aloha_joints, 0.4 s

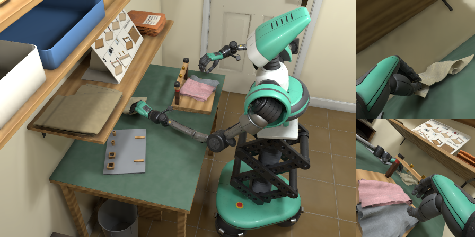R joints -52 59 49 123 -42 34 104, 419 -325 123, 44 38 -82, 62 53 58, 29, tips 15 25 124, 21 69 125, 4 69 125, -12 70 122, -27 71 109. L joints 44 5 -30 60 -47 -2 66, 749 26 35, 72 -26 -64, -60 24 -77, 0, tips 14 -38 125, 20 -51 126, 4 -47 126, -13 -47 122, -28 -49 109. Torso joints 196. Base. Camera 165 1366 1286, 18 -72 -67, -97 -25 0
[0.771, 0.085, -0.517, 1.039, -0.821, -0.035, 1.148, 0.00, 0.014, -0.038, 0.125, 0.020, -0.051, 0.126, 0.004, -0.047, 0.126, -0.013, -0.047, 0.122, -0.028, -0.049, 0.109, -0.916, 1.030, 0.851, 2.139, -0.739, 0.591, 1.819, 0.31, 0.015, 0.025, 0.124, 0.021, 0.069, 0.125, 0.004, 0.069, 0.125, -0.012, 0.070, 0.122, -0.027, 0.071, 0.109, 0.196, 0.000, 0.000, 0.000]

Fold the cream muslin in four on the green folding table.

[0.762, 0.077, -0.502, 1.038, -0.830, -0.026, 1.140, 0.00, 0.018, -0.062, 0.116, 0.020, -0.037, 0.121, 0.005, -0.042, 0.123, -0.013, -0.048, 0.122, -0.028, -0.049, 0.109, -0.916, 1.030, 0.851, 2.140, -0.739, 0.591, 1.819, 0.31, 0.015, 0.024, 0.124, 0.021, 0.069, 0.125, 0.004, 0.070, 0.125, -0.012, 0.070, 0.122, -0.027, 0.071, 0.109, 0.196, 0.000, 0.000, 0.000]
